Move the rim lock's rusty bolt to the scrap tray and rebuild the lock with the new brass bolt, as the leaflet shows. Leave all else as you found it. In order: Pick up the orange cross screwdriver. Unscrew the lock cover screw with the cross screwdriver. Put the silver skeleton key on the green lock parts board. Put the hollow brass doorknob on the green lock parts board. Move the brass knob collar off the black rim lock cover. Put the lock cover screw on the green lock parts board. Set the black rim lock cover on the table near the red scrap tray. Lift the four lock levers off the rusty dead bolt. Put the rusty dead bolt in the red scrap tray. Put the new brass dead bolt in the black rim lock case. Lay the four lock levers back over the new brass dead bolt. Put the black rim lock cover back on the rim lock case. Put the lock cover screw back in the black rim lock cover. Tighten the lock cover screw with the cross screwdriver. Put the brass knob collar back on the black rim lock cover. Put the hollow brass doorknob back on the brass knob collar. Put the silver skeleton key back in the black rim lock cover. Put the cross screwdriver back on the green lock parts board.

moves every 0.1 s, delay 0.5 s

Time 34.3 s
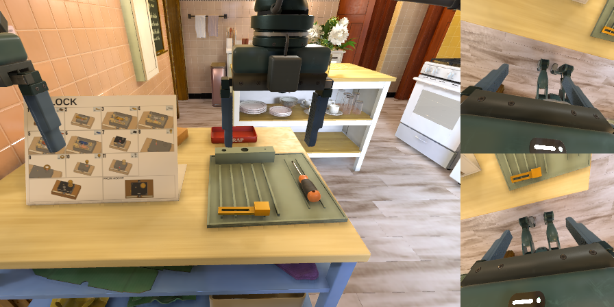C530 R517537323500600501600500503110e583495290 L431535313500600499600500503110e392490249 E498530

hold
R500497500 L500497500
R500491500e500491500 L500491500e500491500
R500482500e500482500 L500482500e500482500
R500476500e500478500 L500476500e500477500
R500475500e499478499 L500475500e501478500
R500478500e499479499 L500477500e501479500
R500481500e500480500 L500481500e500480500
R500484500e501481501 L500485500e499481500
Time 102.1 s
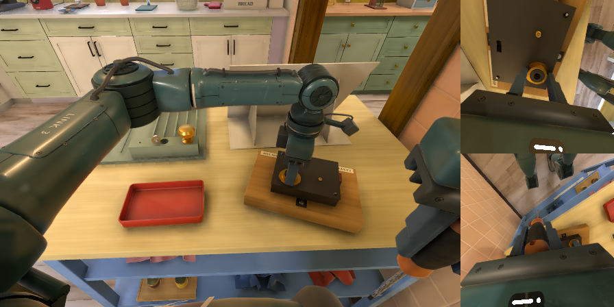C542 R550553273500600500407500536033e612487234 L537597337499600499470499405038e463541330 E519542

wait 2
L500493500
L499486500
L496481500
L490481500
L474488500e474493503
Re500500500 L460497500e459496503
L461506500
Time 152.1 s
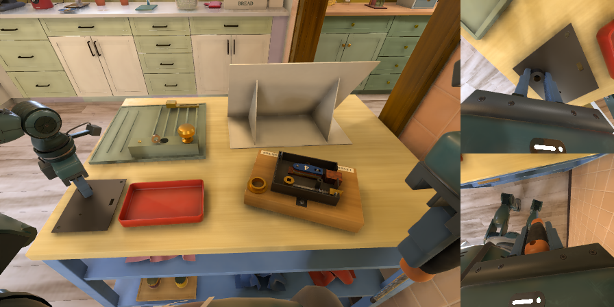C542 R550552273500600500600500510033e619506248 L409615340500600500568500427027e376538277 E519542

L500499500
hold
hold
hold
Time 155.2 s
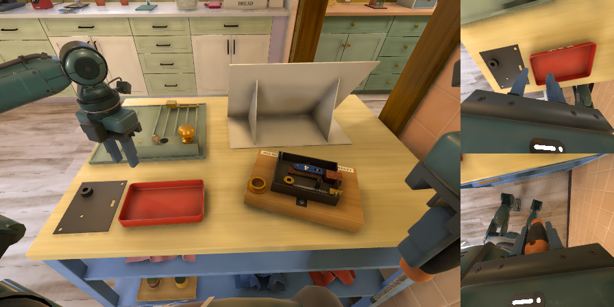C542 R550552273500600500600500510033e619506248 L449589341504600493596494472036e389543301 E519542

L555499501497478498500e540500525
L555498501497478499500
L554498501497479499500
L555499500497479498500
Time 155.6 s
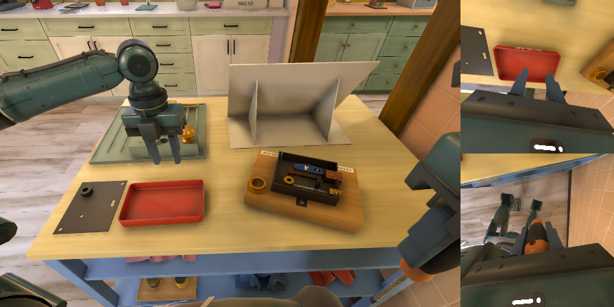C542 R550552273500600500600500510033e619506248 L473588341507599490600493505036e404546316 E519542

L554499501497479498500
L555498501497478499500
L554498501497479499500
L555499501497479498500e546496505
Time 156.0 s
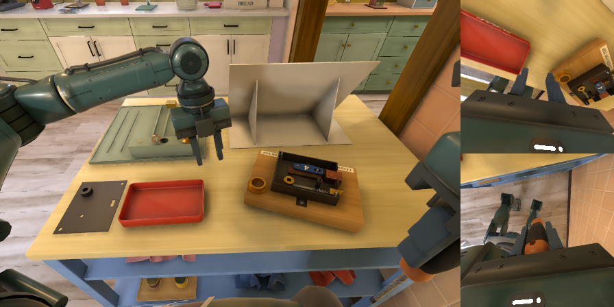C542 R550552273500600500600500510033e619506248 L497588341512599488593493537036e422546326 E519542

L554499501497479498500
L552498501497479499500
L551498502497479499500
L545501502497479499500
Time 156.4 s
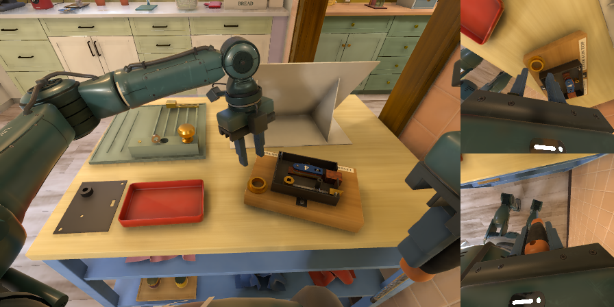C542 R550552273500600500600500510033e619506248 L521587341517598488576495564036e442547330 E519542

L538503501497480498500
L531510502498487499500
L523518501
L512520501
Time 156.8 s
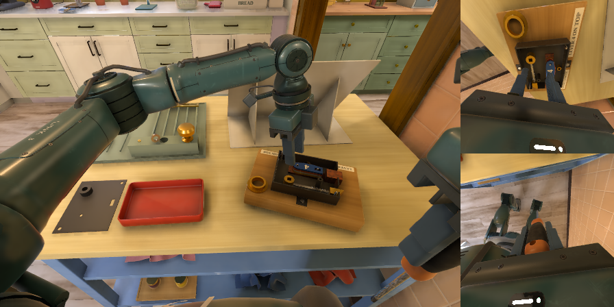C542 R550551273500600500600500509033e619506248 L544586342521597490552498585036e463545330 E519542

L503516500501500499500
L500508500
hold
hold
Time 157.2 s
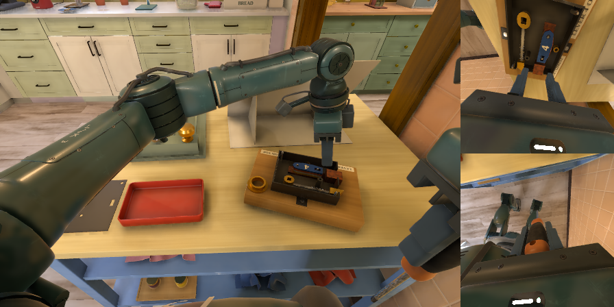C542 R550551273500600500600500510033e619506248 L560589342524597491531501595036e476546326 E519542

hold
hold
hold
hold
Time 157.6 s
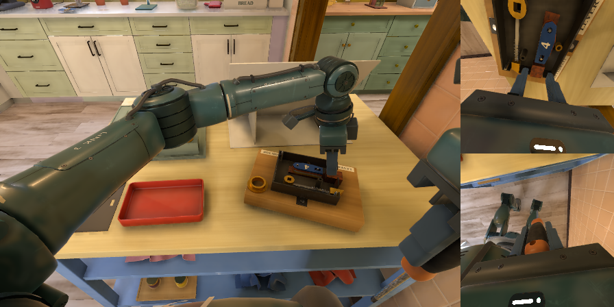C542 R550551273500600500600500510033e619506248 L562595342525596492531500595036e477548326 E519542

Re501496501 L500505501
L500511501
L500514500500499500500
L500515499
L500512500
L500510501
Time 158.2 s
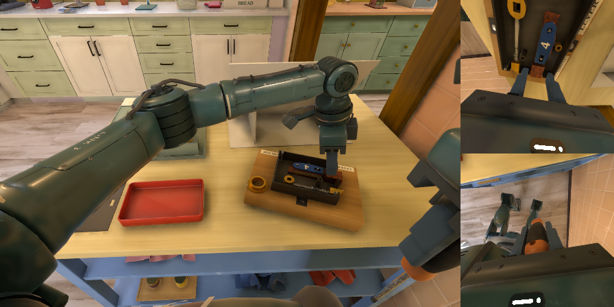C542 R550552273500600500600500510033e619506248 L562596342525596492531500595036e477549326 E519542

L500506500
hold
hold
L500500500500500500463
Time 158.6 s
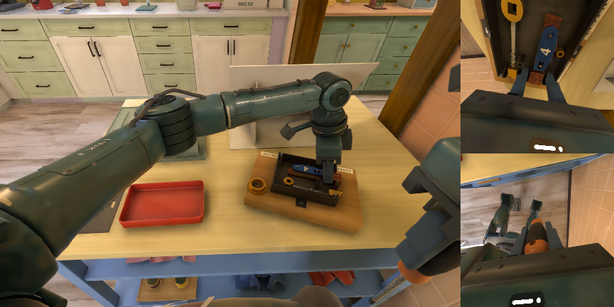C542 R550553273500600500600500509033e619507248 L562603342525596492530500595036e476553325 E519542

hold
hold
hold
hold
hold
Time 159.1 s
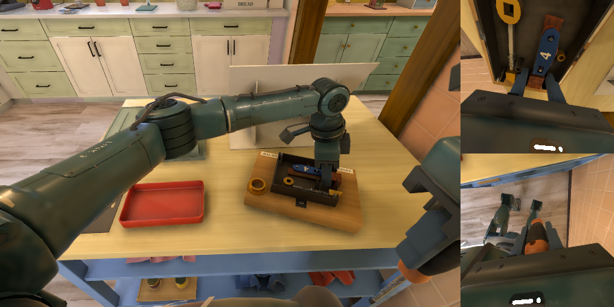C542 R550553273500600500600500509033e619507248 L562604342525596492530500595036e477553325 E519542

L503499499
L505499499
hold
hold
hold
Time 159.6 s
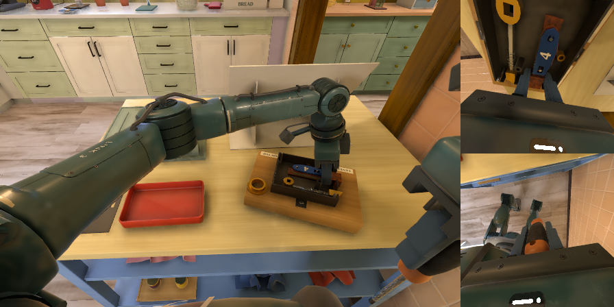C542 R550553273500600500600500509033e619507248 L562604342525596492530500595027e477553325 E519542

hold
hold
hold
hold
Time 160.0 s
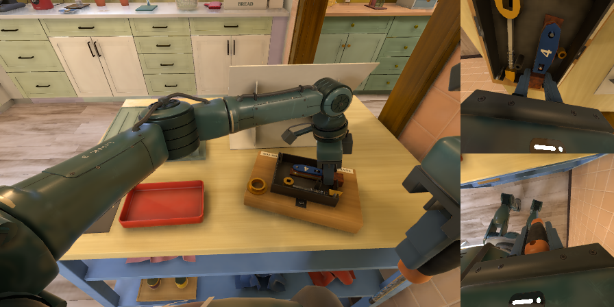C542 R550553273500600500600500510033e619507248 L563604342525596492530500595027e478553324 E519542

L501498499500500500510
L501498499500500500509
L500499500
hold
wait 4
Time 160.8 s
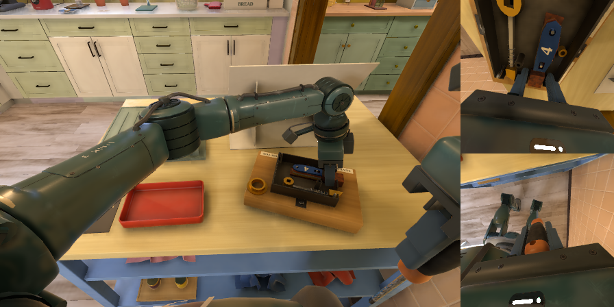C542 R550553273500600500600500510033e619507248 L564604342525596492530500595036e478553324 E519542

hold
L500501500
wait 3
L499491500
L499482500
L497475501500502501500
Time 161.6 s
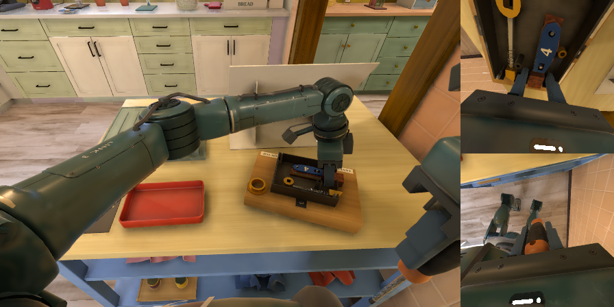C542 R550553273500600500600500509033e619507248 L563604342525596492530500595036e478553324 E519542

L496475501501505501540
L495484501503517501540
L493495501505529503535
L492500502506533503500e504493499
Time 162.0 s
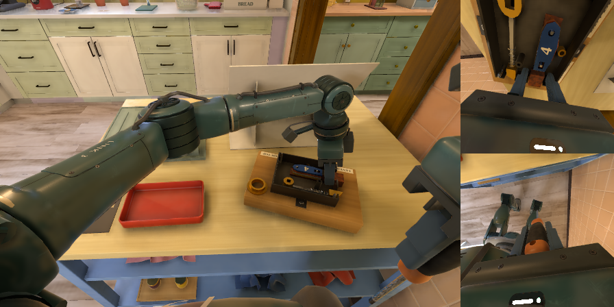C542 R550553273500600500600500510033e619507248 L563601342525596492530500595036e478552325 E519542

L490500502506534503500e502493500
L489500503505534504500e503493499
L490500503505535504500
L490500503506535503500
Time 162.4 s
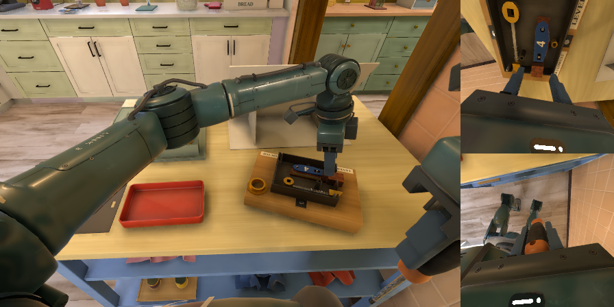C542 R550553273500600500600500509033e619507248 L561594343520597491553497585061e479548325 E519542

L490501503506535503500
L490501504506534503500
L491500503506534503500
L491501503505532503500
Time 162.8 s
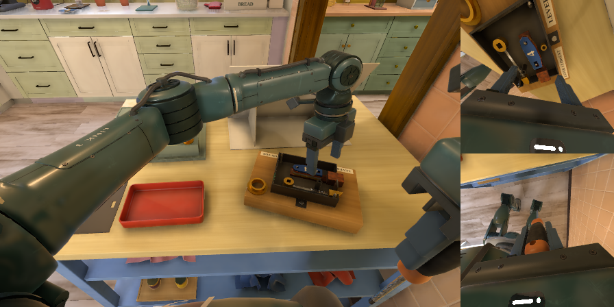C542 R550553273500600500600500509033e619507248 L556594344511599490588495547078e480545325 E519542

L492504503504527503500
L495509503503516502500e497499501
L498512501
L500508500500501500500
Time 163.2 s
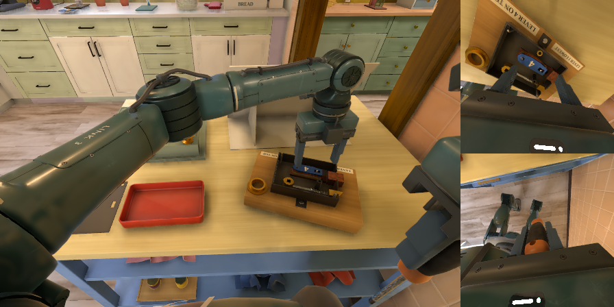C542 R550553273500600500600500510033e619507248 L552594345503600496600497496078e479544325 E519542

hold
hold
hold
hold
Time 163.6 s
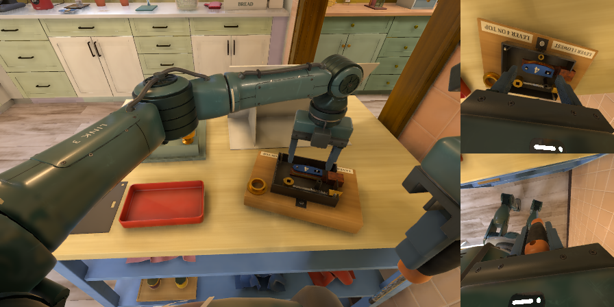C542 R550553273500600500600500509033e619507248 L550597346500600500595500470078e478544326 E519542

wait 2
L500501500
L501503500
L501505500
L501505499
L500505499
L500505500
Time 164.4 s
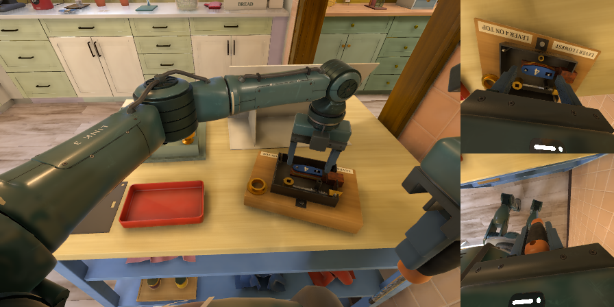C542 R550553273500600500600500510033e619507248 L550598346500600500595500470078e478545326 E519542

L500505500
L500505500
L500505500
L500505500
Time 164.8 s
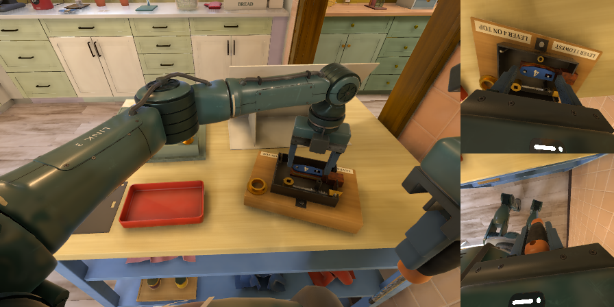C542 R550553273500600500600500510033e619507248 L550600346500600500595500470078e478546325 E519542

L500505500
L500505500
L500505500
L500505500
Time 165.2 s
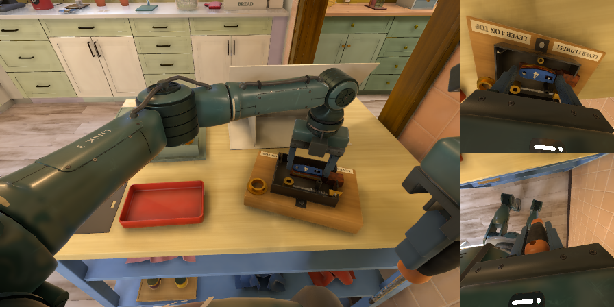C542 R550553273500600500600500510033e619507248 L550603346500600500595500470078e478547325 E519542

L500504500
hold
L500500500500500500460
L500500500500500500460
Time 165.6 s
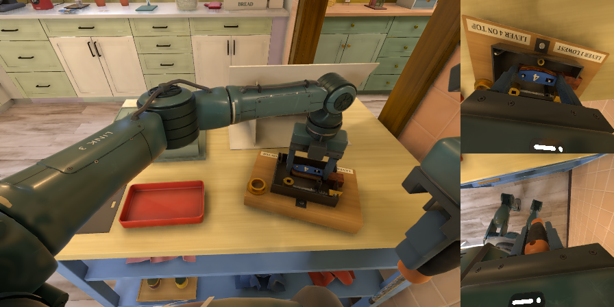C542 R550553273500600500600500509033e619507248 L550605346500600500595500470078e478548325 E519542

L500500500500500500460
L500500500500500500460
L500500500500500500460
L500500500500500500460
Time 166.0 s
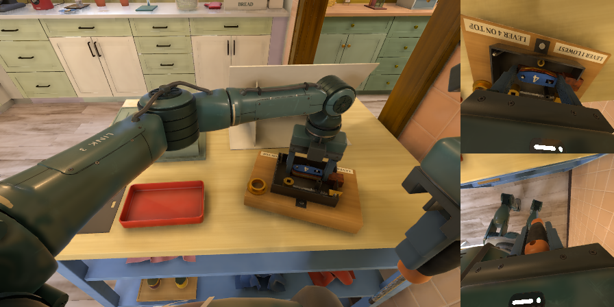C542 R550553273500600500600500509033e619507248 L550605346500600500595500470074e478548325 E519542

hold
L500496500
L500489500
L501483500
L500480500
L497479501500497500500
L492479503500493500500
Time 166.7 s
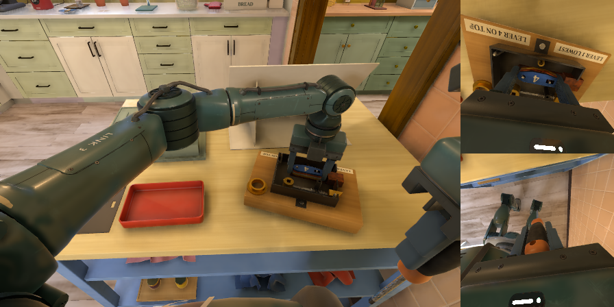C542 R550553273500600500600500509033e619507248 L550605346500600500595500470071e478548325 E519542

L489484505500484500500
L488492507500473500500
L485498508500466500500e485499504
L482499509500464500500e484500505
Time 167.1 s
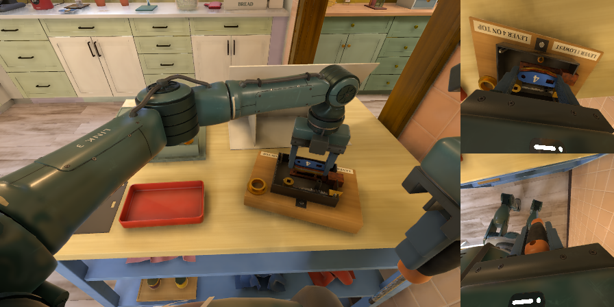C542 R550553273500600500600500509033e619507248 L550598346500600500595500470071e478545326 E519542

L481499509500465500500e484499505
L481500509500465500500
L482499510500465499500
L481500509500465500500
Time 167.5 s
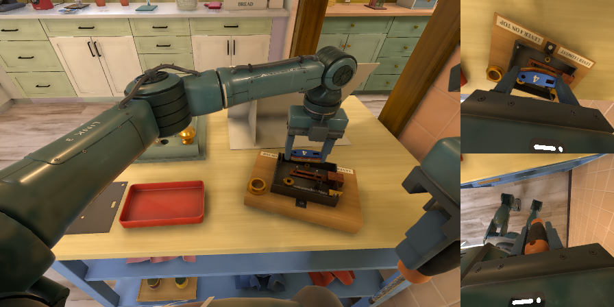C542 R550553273500600500600500510033e619506248 L545593348500600500600500501071e473543327 E519542

L482499509500465500500
L483500508500465500500
L484502508500469500500e487499502
L486505507500474500500
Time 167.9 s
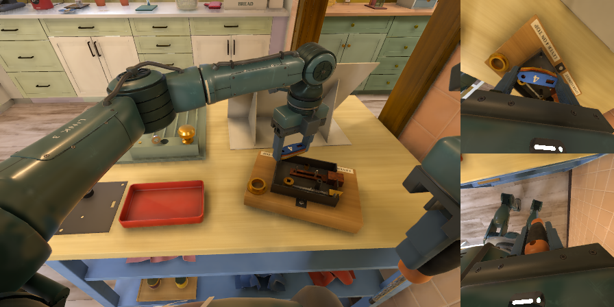C542 R550553273500600500600500510033e619507248 L537593353500600500586500551071e465543329 E519542

L491508505500484500500
L496512502
L499516500
L500518500
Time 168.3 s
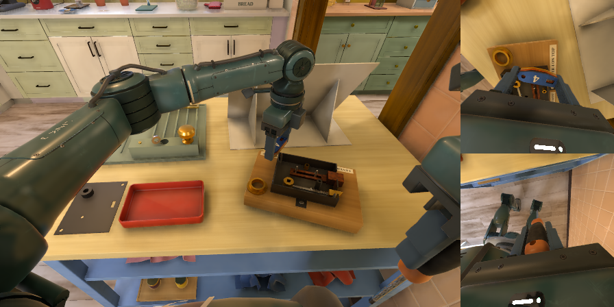C542 R550553273500600500600500510033e619506248 L529593356500600500548500587071e459544330 E519542

L500518500
L500516500
L500510500
hold
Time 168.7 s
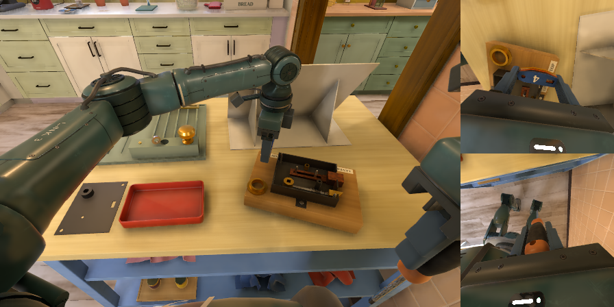C542 R550553273500600500600500509033e619507248 L526598358500600500530501595071e457547330 E519542

hold
hold
hold
L500500500
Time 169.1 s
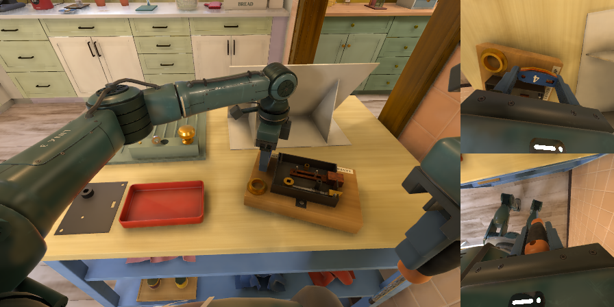C542 R550553273500600500600500510033e619507248 L526605358499600500531501595071e457551330 E519542

L500501500
L500503500
L500504499
L500504499
L500504500
L500503500
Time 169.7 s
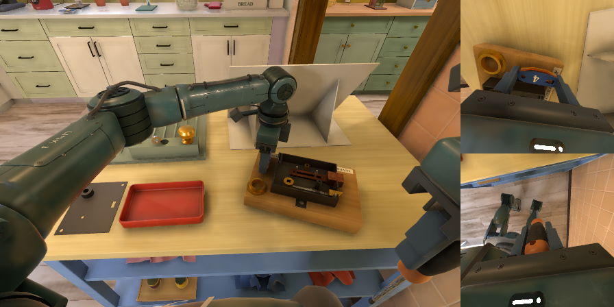C542 R550553273500600500600500510033e619507248 L526606358500600500531500595071e457551330 E519542

L500499500
hold
hold
hold
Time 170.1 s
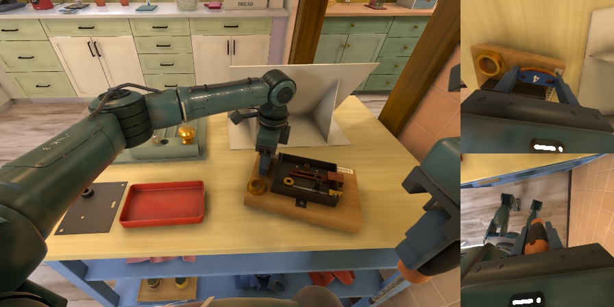C542 R550553273500600500600500510033e619507248 L526608358500600500531500595071e457552330 E519542

hold
hold
L500500500500500500510
L500500500500500500506
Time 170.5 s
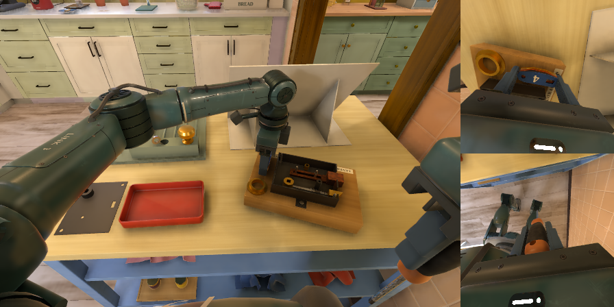C542 R550553273500600500600500510033e619507248 L526608358500600500531500595071e457552330 E519542

hold
hold
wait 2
L500492500
L500482500
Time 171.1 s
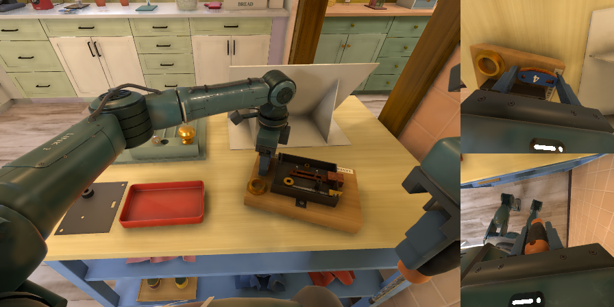C542 R550553273500600500600500509033e619507248 L526608358500600500531500595077e457552330 E519542

L500472500
L504467498500500499460
L520473491499500496460
L538481483498500493464
L547490480497500491500e526497496
L549495479497499490500
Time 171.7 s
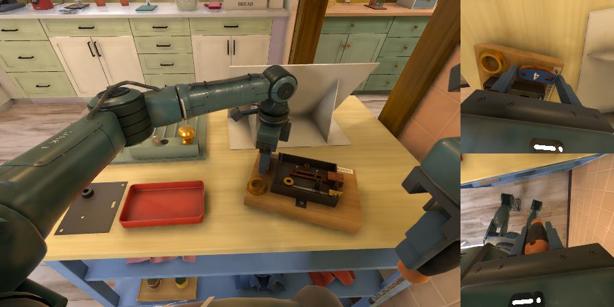C542 R550553273500600500600500510033e619507248 L526602358500600500531500595077e457549330 E519542

L549498479497499490500
L547500480497500491500
L539505483498500492500
L528510488499500494500
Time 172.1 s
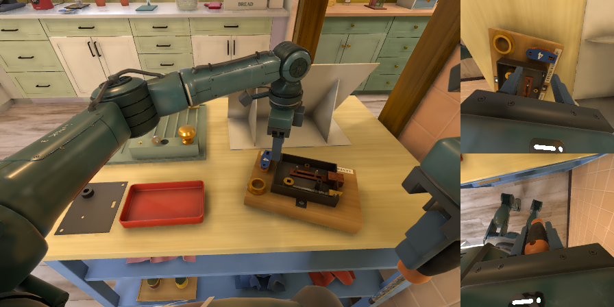C542 R550553273500600500600500509033e619507248 L537592353507600498531500595049e465546329 E519542

L515513493499500497500
L505512498
L499508500
L499503500
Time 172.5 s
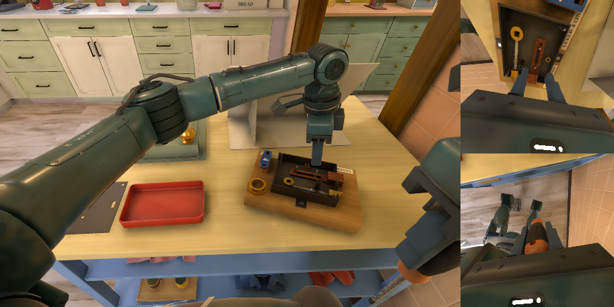C542 R550553273500600500600500509033e619507248 L558591344521598493530500595036e477548326 E519542

hold
hold
hold
hold
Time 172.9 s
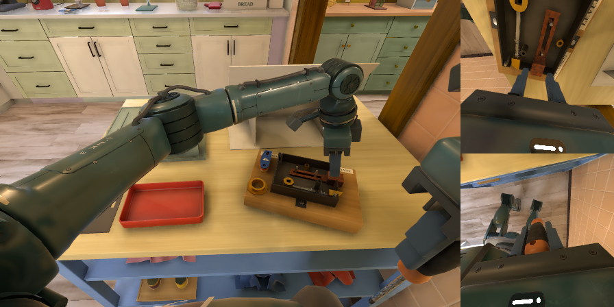C542 R550553273500600500600500510033e619507248 L564596342524597492530500595036e479551324 E519542

hold
L500505501
L500510502
L500514501
L500514500e498505499
L500513500e499502500
L500510501500500499500e499504500
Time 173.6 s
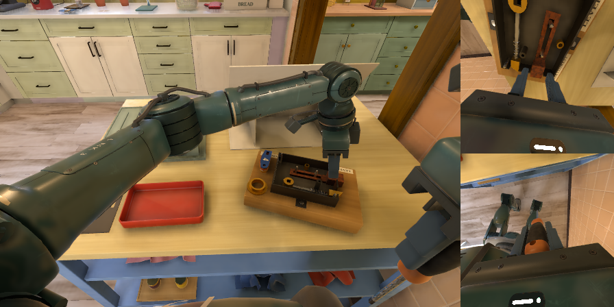C542 R550553273500600500600500509033e619507248 L564597342524597492530500595036e479552324 E519542

hold
L500501500
hold
L500500500500500500464
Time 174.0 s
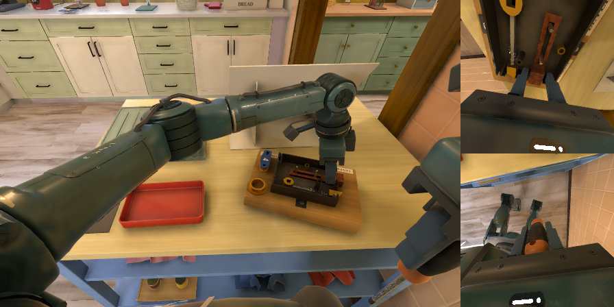C542 R550553273500600500600500509033e619507248 L564603342524597492530500595036e479554324 E519542

L500500500
hold
hold
hold
hold
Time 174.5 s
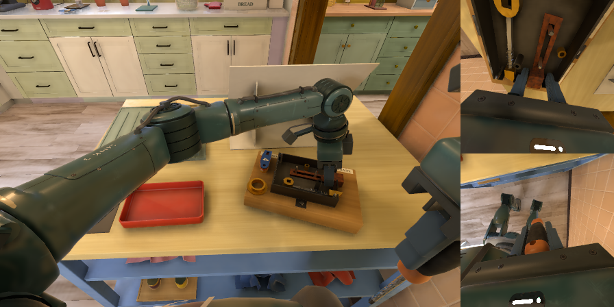C542 R550553273500600500600500509033e619507248 L564605342525596492530500595036e478555324 E519542

hold
hold
L500493500
L500487500
L500482500
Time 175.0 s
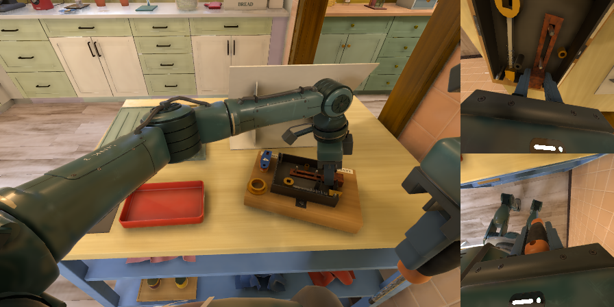C542 R550553273500600500600500510033e619507248 L564605342525596492530500595027e478555324 E519542

L500480500
L500475500
L496471500
L480473497500499500500
L462479494500498500500e459495513
L451489494e450498513
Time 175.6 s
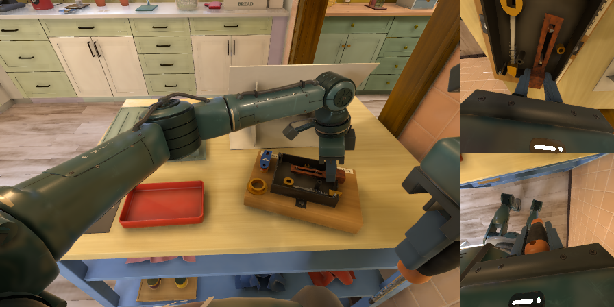C542 R550553273500600500600500510033e619507248 L563599342525596492530500595027e478552325 E519542

L446497493500500500500
L445501492501501500500
L446500492501502500500
L446500492
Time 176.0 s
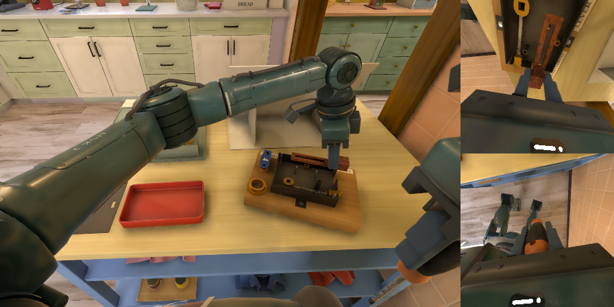C542 R549553273500600500600500509033e619507248 L558588341525596493529500596027e469548328 E519542

L445501492500501501500
L445501492500499501500
L445501492500497500500e446498483
L446500492499496500500e447497479
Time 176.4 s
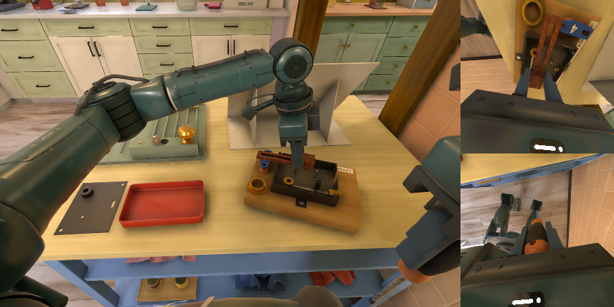C542 R550553273500600500600500510033e619507248 L535586338526596494529498596027e445550330 E519542

L445500492499494501500e449496475
L446501492498493501500e451494471
L446503493498493501500e451492466
L452512493499495500500
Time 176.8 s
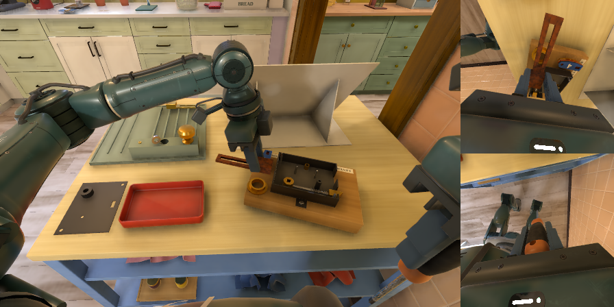C542 R550553273500600500600500510033e619506248 L511586335526597495529497596027e422551325 E519542

L460523494499497500500
L476531497
L491533499
L499526500
